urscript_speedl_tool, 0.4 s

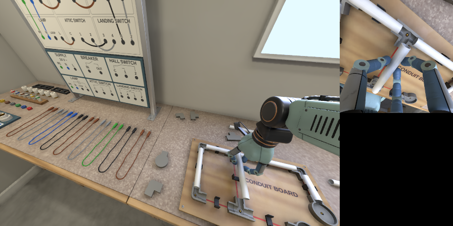R 270 420 200, 1 100 1, 97 -1 -26, 22, tips 0 -22 146, 15 10 144, -14 10 145. Base. Camera 483, 0 65 76, 100 0 0

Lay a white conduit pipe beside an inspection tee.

speedl(in_tool([-0.018, -0.004, 0.009, 0.00, -0.01, 0.09]), a=5)
rq_move(242)
set_thumb([0.000, 0.000, 0.000])
set_index([0.000, 0.000, 0.000])
set_middle([0.000, 0.000, 0.000])
set_base([0.000, 0.000, 0.000])
